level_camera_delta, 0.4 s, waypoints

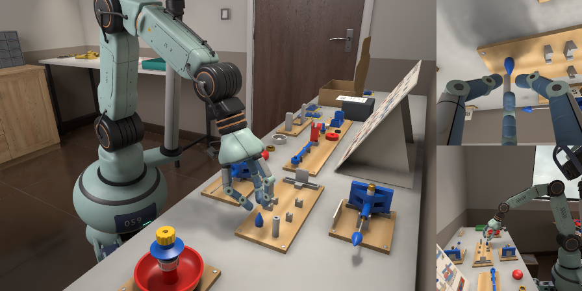R 71 353 552, 30 91 -30, 93 -22 28, 20, tips 0 -19 146, 15 9 146, -15 9 146. Base. Camera 1202, -1 39 92, 100 2 0

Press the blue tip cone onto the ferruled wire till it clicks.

R503523499500500500502t500500500i502501501m499501501
